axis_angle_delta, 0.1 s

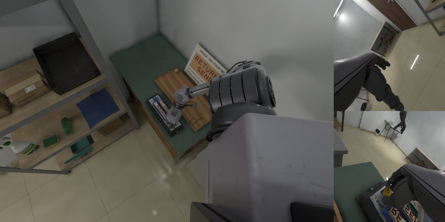R 157 -375 856, 2 4 -100, 39 92 5, 24, tips 15 26 124, 22 65 125, 5 65 125, -11 40 66, -27 38 60. L 276 280 932, -1 34 -94, -92 -37 -12, 96, tips 15 12 123, 26 -105 124, 5 -106 125, -16 -106 122, -40 -102 103. Base. Head -83 66. Camera 167 -59 1751, 5 -40 -91, -99 -12 0

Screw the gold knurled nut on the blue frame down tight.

right position: 0.0 0.1 0.0; rotation: 0.10 0.05 -0.99 0.3; gripper: 2.2; thumb: 0.0 -0.1 0.0; index: 0.0 -0.3 0.0; middle: 0.0 -0.4 0.0; ring: 0.0 0.0 0.0; little: 0.0 0.0 -0.1
left position: 0.0 0.0 0.0; thumb: 0.0 0.0 0.0; ring: 0.0 0.0 0.0
base: 0.0 0.0 0.0
